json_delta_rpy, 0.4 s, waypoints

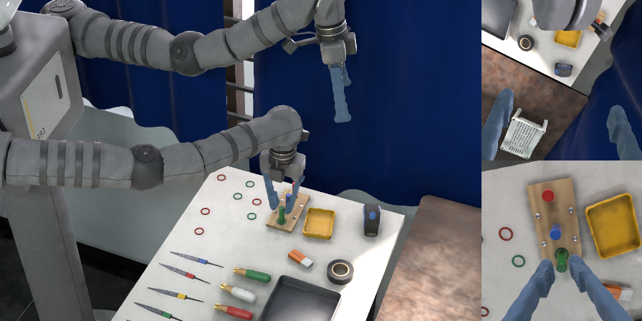R 610 127 70, 0 0 -100, 99 -12 0, 20. L 731 176 382, 20 -3 -98, -19 98 -7, 124. Camera 951 -1208 1458, -23 70 -67, 96 29 -2

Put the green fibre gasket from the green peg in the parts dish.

{"right": {"position": {"x": -3.5, "y": 0.8, "z": -48.7}, "rotation": {"roll": 0.1, "pitch": -0.2, "yaw": 0.0}}, "left": {"position": {"x": 0.0, "y": 0.0, "z": -0.2}}}
